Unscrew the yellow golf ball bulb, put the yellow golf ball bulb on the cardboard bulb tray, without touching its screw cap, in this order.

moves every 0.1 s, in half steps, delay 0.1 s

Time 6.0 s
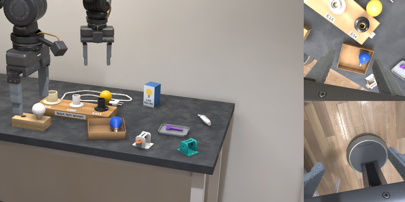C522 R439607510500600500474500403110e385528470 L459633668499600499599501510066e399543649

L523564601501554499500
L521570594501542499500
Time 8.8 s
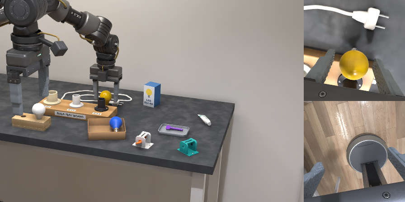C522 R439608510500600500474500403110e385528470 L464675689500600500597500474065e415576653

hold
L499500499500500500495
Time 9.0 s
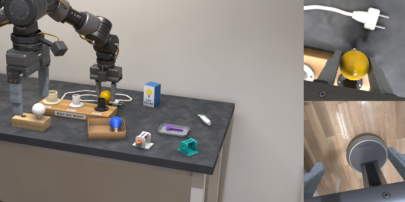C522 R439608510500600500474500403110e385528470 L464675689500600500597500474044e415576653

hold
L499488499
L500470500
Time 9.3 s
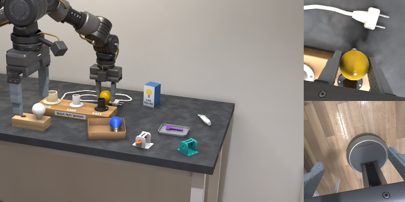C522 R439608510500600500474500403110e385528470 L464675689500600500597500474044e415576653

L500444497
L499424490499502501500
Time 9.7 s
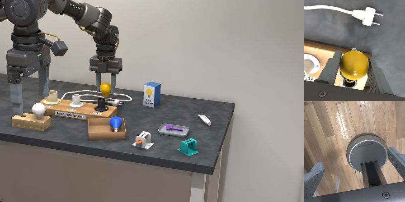C522 R439608510500600500474500403110e385528470 L464666689500600500596500474044e413570653

L495432432486512505500
L494452414482514507500
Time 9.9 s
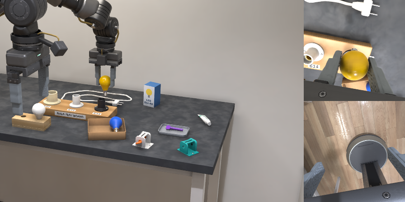C522 R439608510500600500474500403110e385528470 L464658685500600498596500472044e412564651

L494472400479516507500
L492486391477518508500
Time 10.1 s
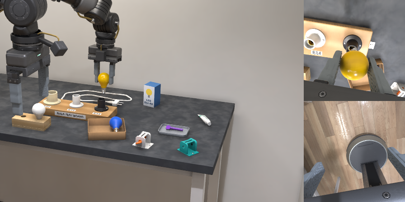C522 R439608510500600500474500403110e385528470 L463653676497600491594500466044e411559650

L492494388477520511500
L492498385476520512500
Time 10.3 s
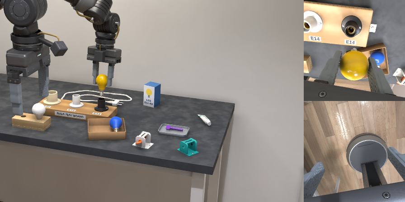C522 R439608510500600500474500403110e385528470 L463652666494599484592500461044e410557649

L492500380476520512500
L490502378476520512500
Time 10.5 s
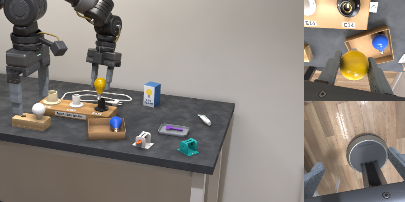C522 R439607510500600500474500403110e385528470 L462651655488597477589500455044e411555647

L490518387479520512500
L490544401480518511500
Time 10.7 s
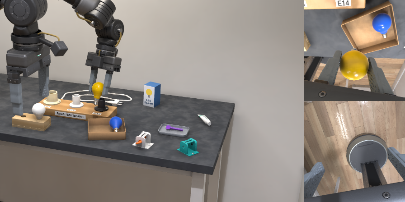C522 R439608510500600500474500403110e385528470 L461652644483594472586500449044e413555645

L494564431486512508500
L498566463491506506500
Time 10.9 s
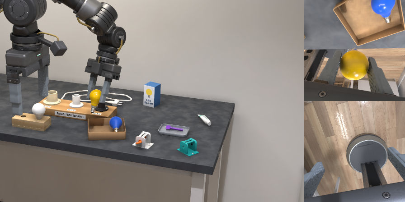C522 R439607510500600500474500403110e385528470 L460656635478592467583500444044e416556643

L500548489
L499526499
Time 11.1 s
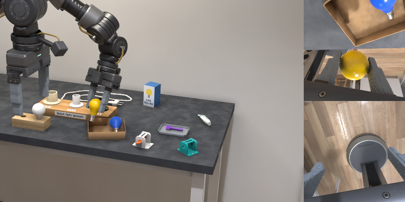C522 R439608510500600500474500403110e385528470 L460661632476591466582500443044e418561643

hold
hold
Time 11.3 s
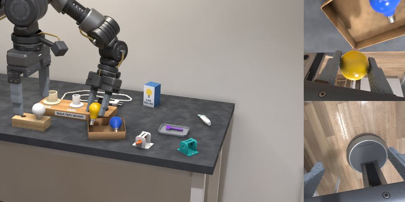C522 R439608510500600500474500403110e385528470 L460664632475591465582500443044e419563643

L500498500
L500502500
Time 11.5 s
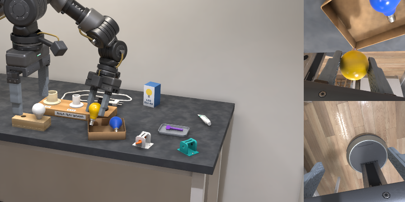C522 R439607510500600500474500403110e385528470 L460664632476591466582500443044e419563643

L503516500
L506532497
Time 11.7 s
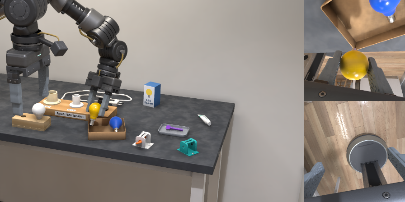C522 R439608510500600500474500403110e385528470 L460665632476591466582500443044e419563643

L506546497
L507552499
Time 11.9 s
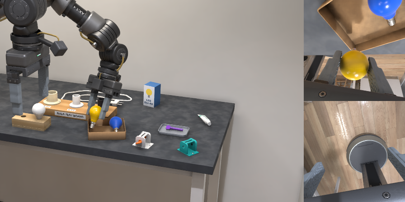C522 R439607510500600500474500403110e385528470 L461668632475591466582501443044e420565643

L510546510
L514536520
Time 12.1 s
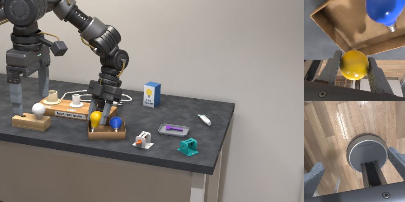C522 R439608510500600500474500403110e385528470 L461673632475591466582501443044e422568643

L517528523
L515530521
